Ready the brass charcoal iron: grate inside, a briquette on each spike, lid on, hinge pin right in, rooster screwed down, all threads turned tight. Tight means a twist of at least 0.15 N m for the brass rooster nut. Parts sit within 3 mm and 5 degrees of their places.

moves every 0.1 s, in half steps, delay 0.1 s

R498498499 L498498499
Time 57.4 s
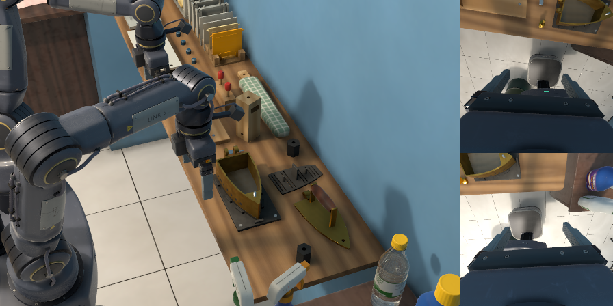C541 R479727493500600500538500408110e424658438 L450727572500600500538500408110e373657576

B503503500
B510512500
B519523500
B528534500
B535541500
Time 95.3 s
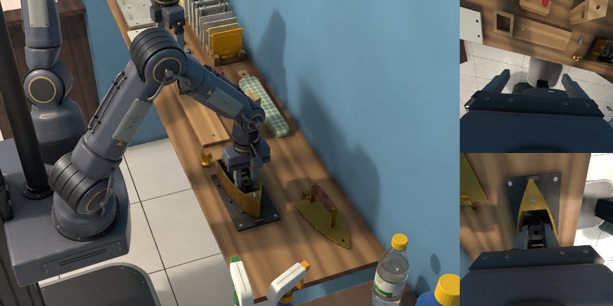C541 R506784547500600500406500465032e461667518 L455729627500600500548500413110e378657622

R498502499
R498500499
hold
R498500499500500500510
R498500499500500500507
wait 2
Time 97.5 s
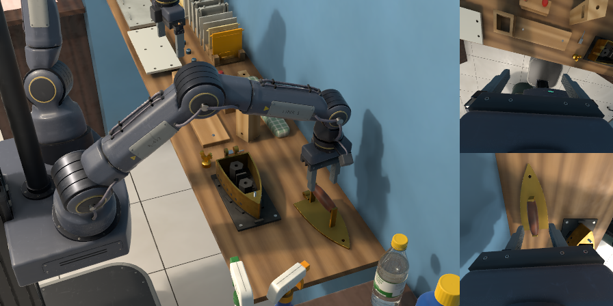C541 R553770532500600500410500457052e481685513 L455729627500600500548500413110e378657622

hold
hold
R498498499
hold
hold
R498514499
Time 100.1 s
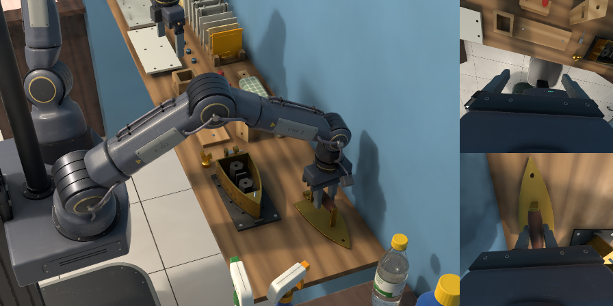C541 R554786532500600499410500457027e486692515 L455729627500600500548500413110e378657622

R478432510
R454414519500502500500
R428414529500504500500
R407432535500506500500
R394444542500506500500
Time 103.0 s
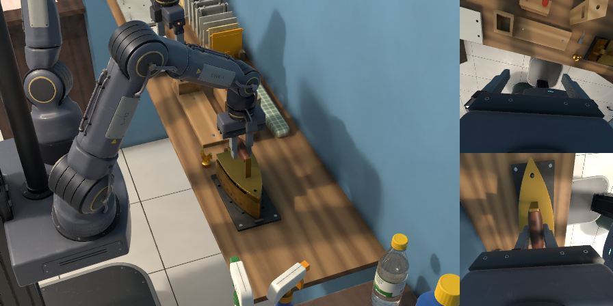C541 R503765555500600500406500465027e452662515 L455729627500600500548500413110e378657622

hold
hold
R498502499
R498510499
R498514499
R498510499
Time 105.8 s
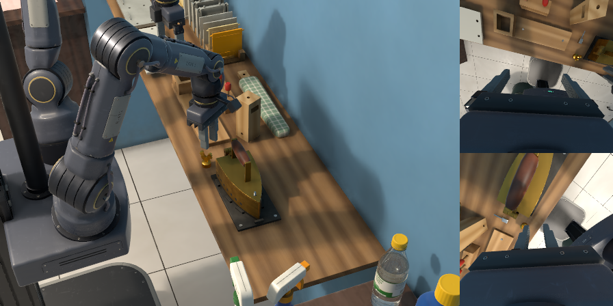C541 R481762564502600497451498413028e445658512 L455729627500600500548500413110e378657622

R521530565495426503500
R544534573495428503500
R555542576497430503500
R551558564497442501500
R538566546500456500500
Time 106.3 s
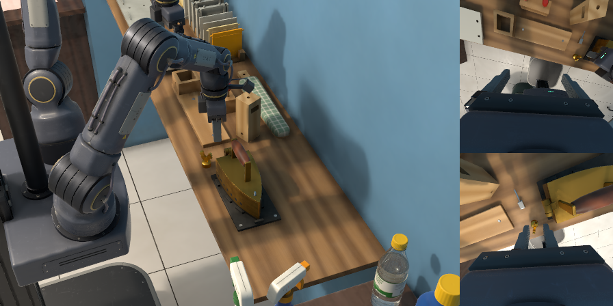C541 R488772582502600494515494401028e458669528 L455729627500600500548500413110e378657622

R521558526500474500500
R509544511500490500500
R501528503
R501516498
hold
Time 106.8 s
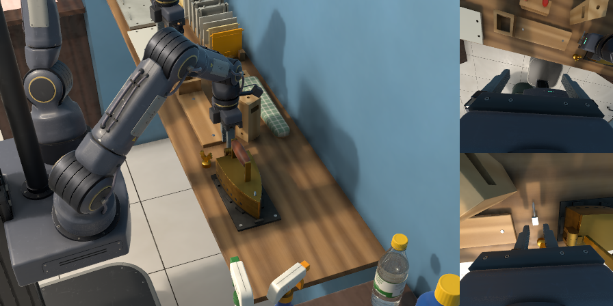C541 R494786589502600493536493407028e465679537 L455729627500600500548500413110e378657622

hold
hold
R498498499500498500500
hold
hold
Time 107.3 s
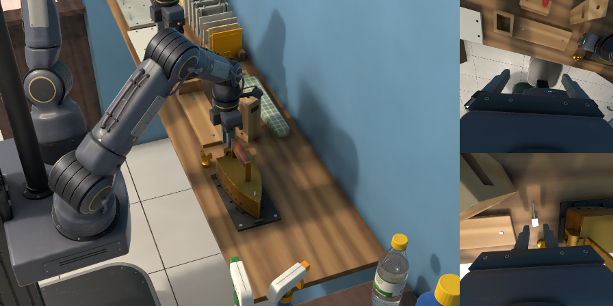C541 R494786589503600493537493407028e465679538 L455729627500600500548500413110e378657622

R499500497
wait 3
R499514497500502500500
R498532499
R500538500
R500532500
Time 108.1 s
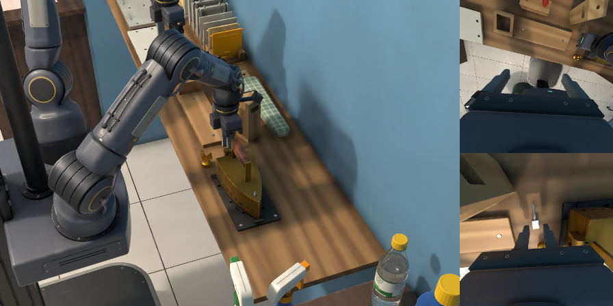C541 R494791589502600493536493407028e466681539 L455729627500600500548500413110e378657622

R499518497
R499506497
hold
R498498499503500499472
hold
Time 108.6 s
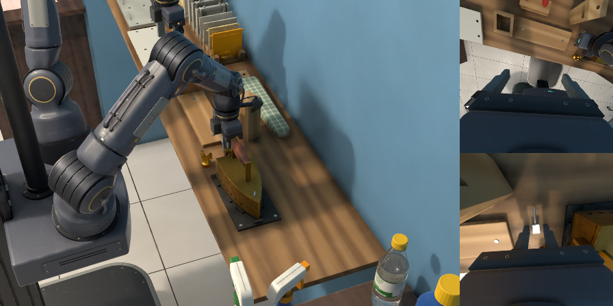C541 R494795589503600493536493407028e467683541 L455729627500600500548500413110e378657622

R499498497500500500500
hold
hold
hold
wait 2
R499480497
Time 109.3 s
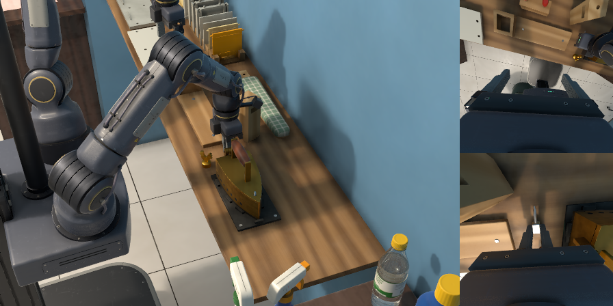C541 R494794589503600494536493407015e467683541 L455729627500600500548500413110e378657622

R497458497
R491430489
R481414473502500501500
R464414449506502502500
R448434425506502502500
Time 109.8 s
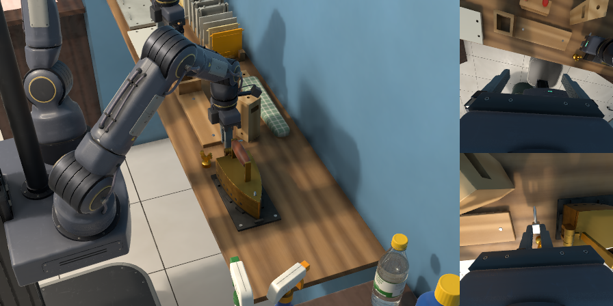C541 R492781587503600494536494407015e463675534 L455729627500600500548500413110e378657622

R441458414505502504500
R444482419505502504500
R461508444
R479524468501500503500
R491526489
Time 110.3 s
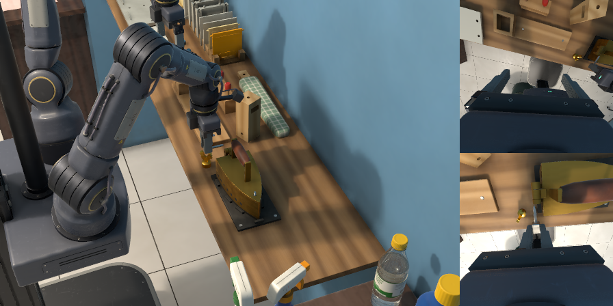C541 R479773568501600500535499406015e454663515 L455729627500600500548500413110e378657622

R497518497
hold
R499500497
hold
hold
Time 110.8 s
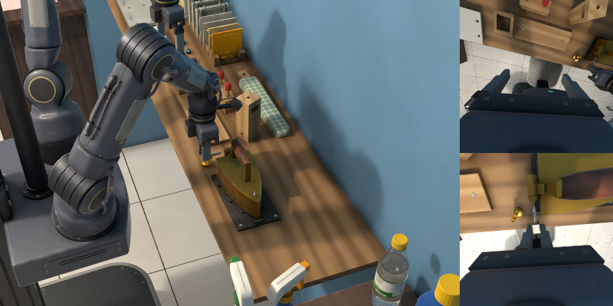C541 R479777567500600500535500406015e455664515 L455729627500600500548500413110e378657622

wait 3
R506498502
R513498506501502498500
R515500507
R515500505
R515498505
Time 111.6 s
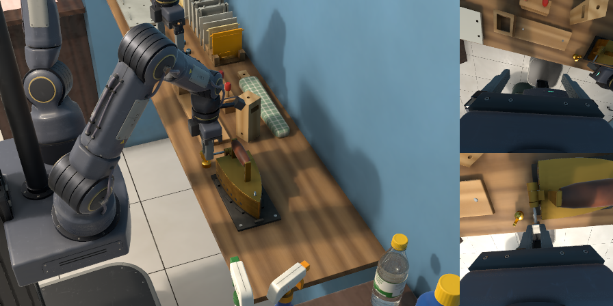C541 R481777568500600500534500406015e456664516 L455729627500600500548500413110e378657622

R513498504
R508498502
hold
hold
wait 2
R510498503
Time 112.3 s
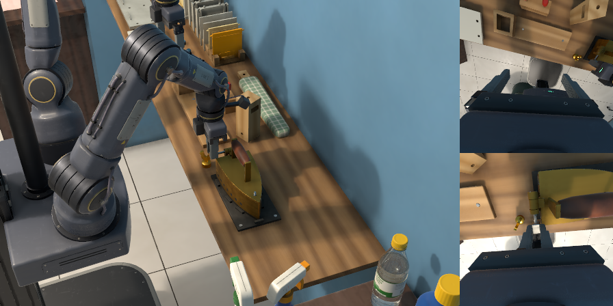C541 R484777569500600500534500406015e457665517 L455729627500600500548500413110e378657622

R519498506
R523498507
R519498506
R511498504
hold
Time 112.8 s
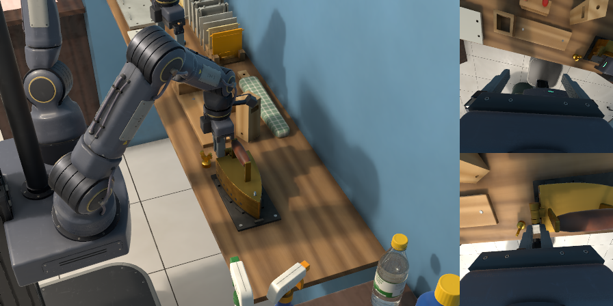C541 R489777571500600500534500406015e459667518 L455729627500600500548500413110e378657622

hold
R500500500500500500511
hold
hold
hold
R499498497
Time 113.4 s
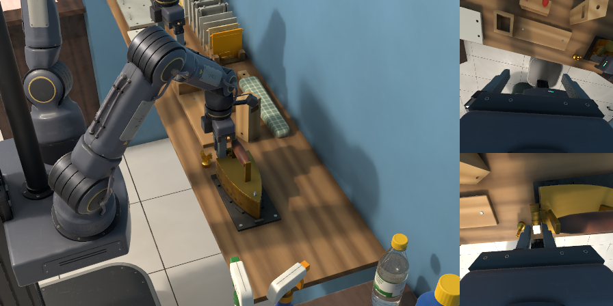C541 R489777571500600500534500406026e460667519 L455729627500600500548500413110e378657622

hold
R498488499
R496470499e495494484
R487462506500516500504
R475472519500542500500
R462490532500558500500
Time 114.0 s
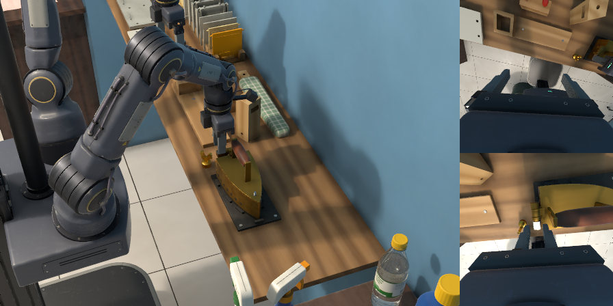C541 R488772571500600500530500405026e458666517 L455729627500600500548500413110e378657622

R458508533500564500500
R461522530500558500500
R472528521500542500500
R484526510500524500500
R495518503503512499500
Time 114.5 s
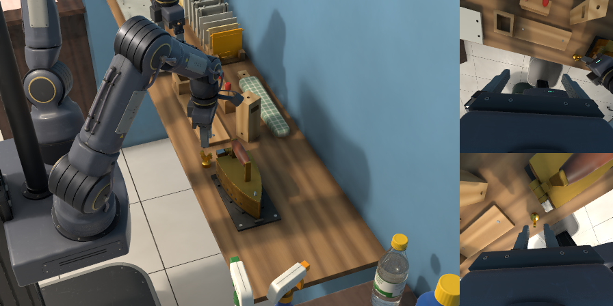C541 R479775579500600499481499402030e453665526 L455729627500600500548500413110e378657622

R497510501
R498504499500500500500
hold
hold
hold
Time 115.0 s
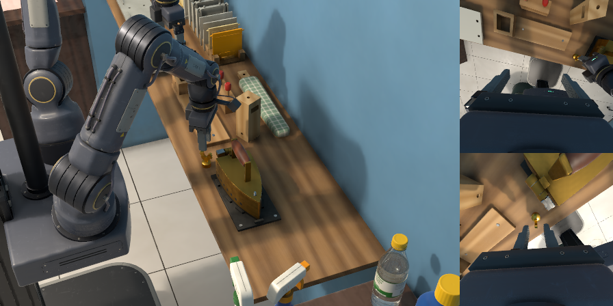C541 R478778580500600500476500403030e453666528 L455729627500600500548500413110e378657622

hold
R501512498
R500530500
R500546500
R500550500
R499544497502498501500
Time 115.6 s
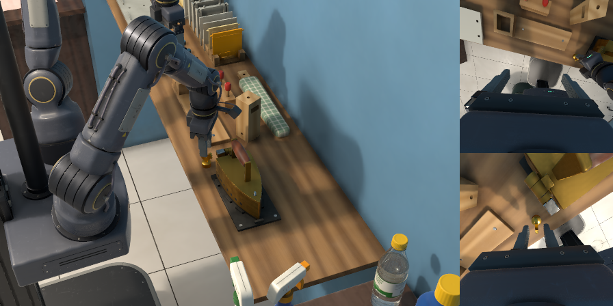C541 R479785580500600500476500403030e455668531 L455729627500600500548500413110e378657622

R499534497
R499518497
hold
hold
R501498498500500500470
hold
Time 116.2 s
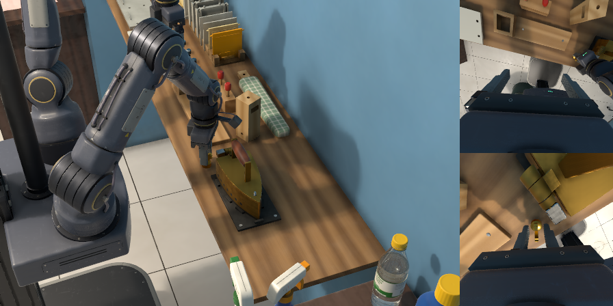C541 R479791580500600500476500403030e457672535 L455729627500600500548500413110e378657622

R498498499
hold
hold
hold
hold
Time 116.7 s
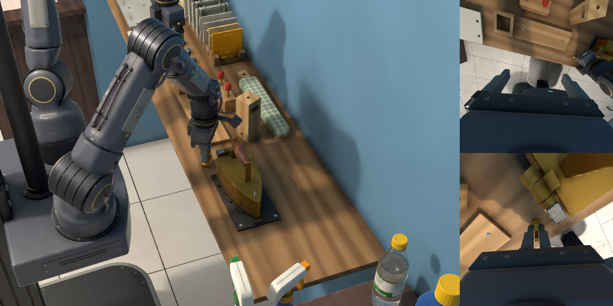C541 R479791580500600500476500403007e457672535 L455729627500600500548500413110e378657622

hold
hold
hold
R499478497
R499458491501494498500
R490444472501472498500
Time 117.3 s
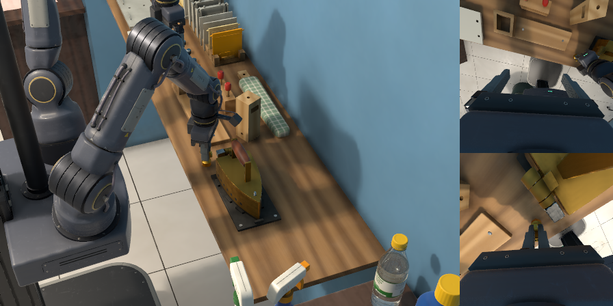C541 R479788580500600500477500403006e457671534 L455729627500600500548500413110e378657622

R482440450500450500500
R479446435500432500500
R479458426500424500500
R481464427498422499500
R487464429498422499500
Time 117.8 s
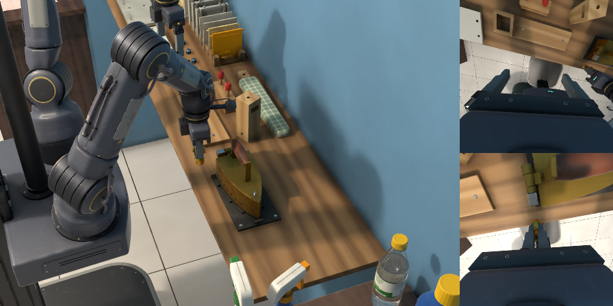C541 R474775565500600501530501405006e453662515 L455729627500600500548500413110e378657622

R498462432497420501500
R514462437499420502500
R530464445500422500500
R544464449500420500500
R558464456498422499500
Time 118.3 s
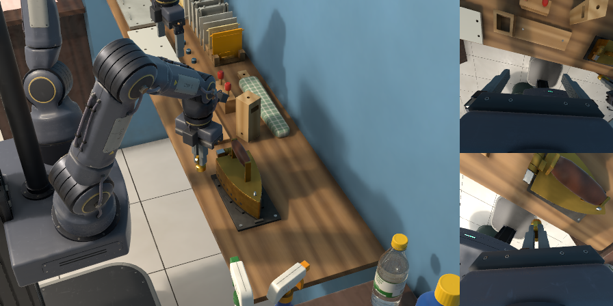C541 R478765549500600501586500449006e448660495 L455729627500600500548500413110e378657622

R573464460498420499500
R582466465500420500500
R591472466501420498500
R586492468501426498500
R578514472501434498500
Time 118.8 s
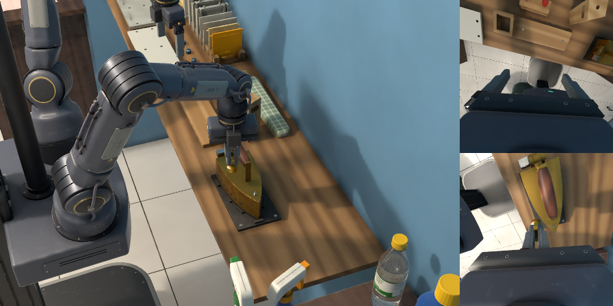C541 R499757539500600500598500518006e451662488 L455729627500600500548500413110e378657622

R554532482500452500500
R526540491500476500500
R507532498499490497500
R498518499
R496506501
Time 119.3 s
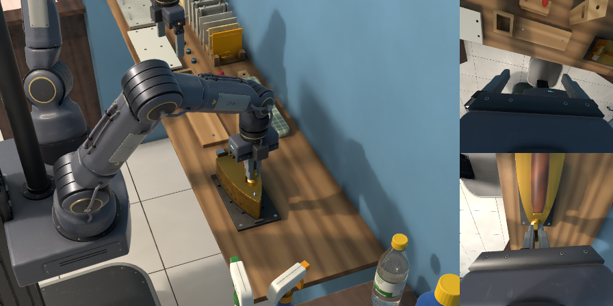C541 R509765536500600500589500546006e460667489 L455729627500600500548500413110e378657622

R498502499
hold
hold
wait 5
R504502487
R509508478
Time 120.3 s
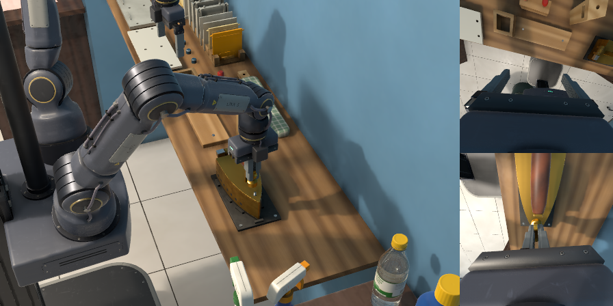C541 R509766536500600500589500546006e461667489 L455729627500600500548500413110e378657622

R509510480
R503508490
R499506497
R498508499
R498512499
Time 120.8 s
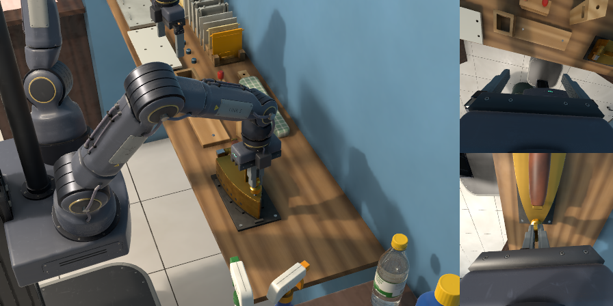C541 R511769532500600500589500546006e461668488 L455729627500600500548500413110e378657622

R498514499
R498510499
hold
hold
R498502499502546501500
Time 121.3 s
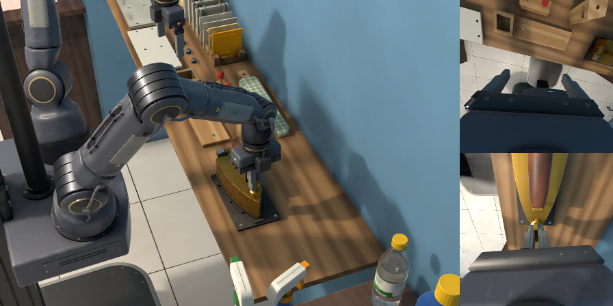C541 R511771532500600500589500546006e463668489 L455729627500600500548500413110e378657622

R498502499502594501500
R498502499500616500500
R498502499500616500500
R498502499501616498500
R498502499501618498500
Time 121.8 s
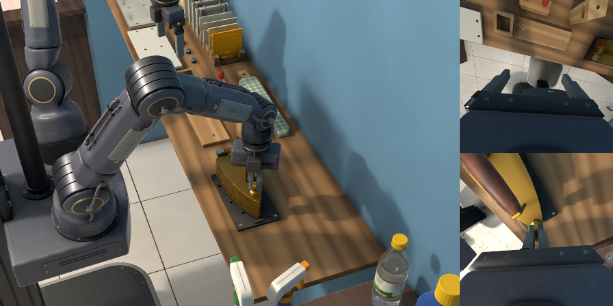C541 R511771532500600500597500474006e461667493 L455729627500600500548500413110e378657622

R498502499500618500500
R498502499500616500500
R497502501501618498500
R497502501501618498500
R498502499500614500500
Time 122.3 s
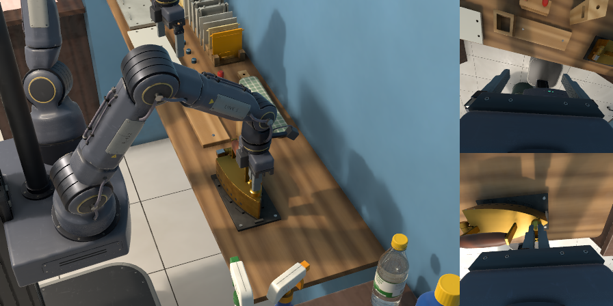C541 R511771532500600500524500403006e459665499 L455729627500600500548500413110e378657622

R498502499500618500500
R498502499500616500500
R500502500500616500500
R500502500498616499500
R500502500498618499500
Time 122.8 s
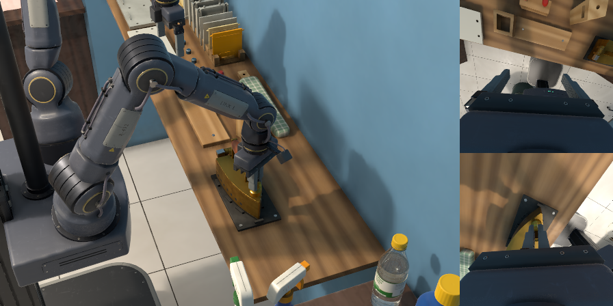C541 R511771532500600500428500431006e456663505 L455729627500600500548500413110e378657622

R500502500500616500500
R500502500500616500500e494500532
R500502500500616500500
R500502500500610500500
R498502499500572500500
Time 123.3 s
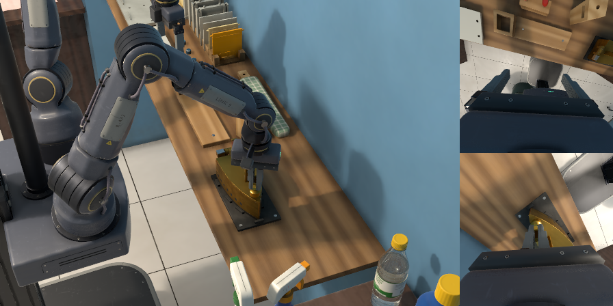C541 R511771532500600500404500529006e453662514 L455729627500600500548500413110e378657622

hold
hold
hold
R498502499500502500539
hold
hold
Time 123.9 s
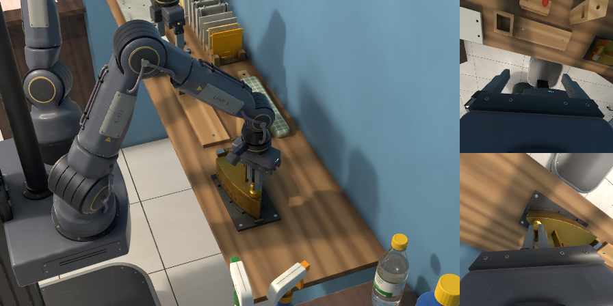C541 R511771532500600500418500557006e452662517 L455729627500600500548500413110e378657622

hold
R498498499
hold
R498498499500476500500
R498498499500436500500
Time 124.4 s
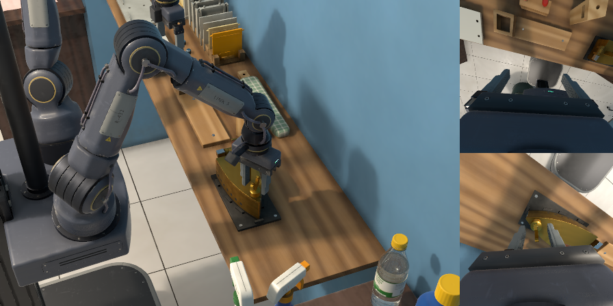C541 R511772532500600500418500557045e452663517 L455729627500600500548500413110e378657622

R498498499500406500500
R498498499500396500500
R498500499500394500500
R498500499500396500500
R498498499500396500500
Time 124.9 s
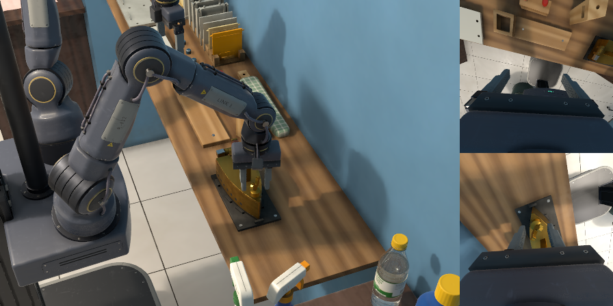C541 R511772533500600500402500482045e455663510 L455729627500600500548500413110e378657622

R498498499500396500500
R499498497500396500500
R497500497500394500500
R496500499500394500500
R498498499500394500500
